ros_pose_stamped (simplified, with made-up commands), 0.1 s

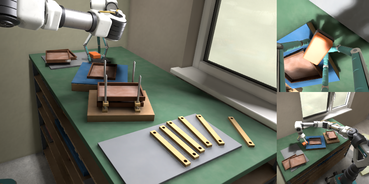R 533 -482 860, -17 -1 -98, 43 -90 -7, 35, tips 0 -43 199, 5 13 194, -4 13 194. Base. Camera -730 -481 1290, 88 -17 -44, -15 -98 8
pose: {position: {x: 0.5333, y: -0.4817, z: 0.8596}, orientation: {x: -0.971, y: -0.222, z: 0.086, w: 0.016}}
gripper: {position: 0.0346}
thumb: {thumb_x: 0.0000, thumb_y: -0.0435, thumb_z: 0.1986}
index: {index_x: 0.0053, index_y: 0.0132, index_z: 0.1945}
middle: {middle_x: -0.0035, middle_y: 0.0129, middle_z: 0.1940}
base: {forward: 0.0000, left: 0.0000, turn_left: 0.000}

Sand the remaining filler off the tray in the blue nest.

pose: {position: {x: 0.5221, y: -0.5106, z: 0.8578}, orientation: {x: -0.971, y: -0.221, z: 0.085, w: 0.017}}
gripper: {position: 0.0196}
thumb: {thumb_x: 0.0000, thumb_y: -0.0078, thumb_z: 0.1904}
index: {index_x: -0.0033, index_y: -0.0082, index_z: 0.1874}
middle: {middle_x: 0.0044, middle_y: -0.0111, middle_z: 0.1867}
base: {forward: 0.0003, left: 0.0002, turn_left: 0.000}
